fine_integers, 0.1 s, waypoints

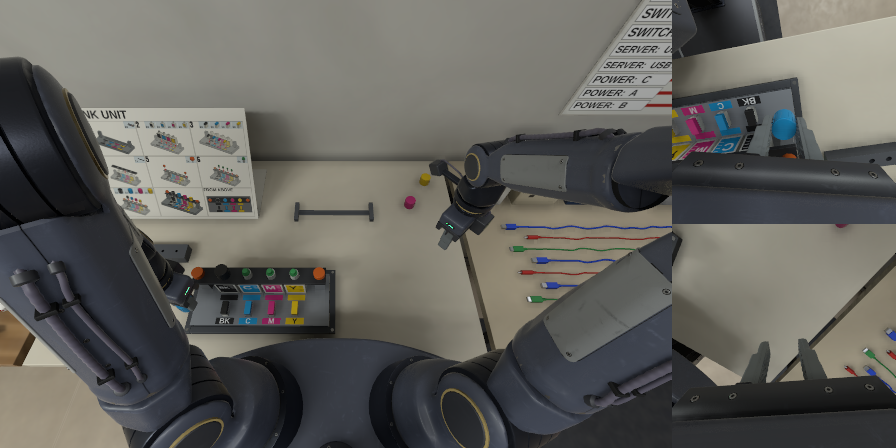R 375 -246 972, 0 -1 -100, 68 -73 0, 35. L 254 319 912, 0 0 -100, 26 97 0, 28. Base. Head 0 57. Camera 42 0 1546, 54 0 -84, 0 -100 0
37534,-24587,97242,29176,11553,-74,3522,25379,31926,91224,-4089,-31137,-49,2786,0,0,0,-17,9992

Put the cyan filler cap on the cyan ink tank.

37549,-24572,97259,29179,11554,-66,3522,28585,27171,94171,-279,-31420,0,0,80,-71,-10,-20,9878
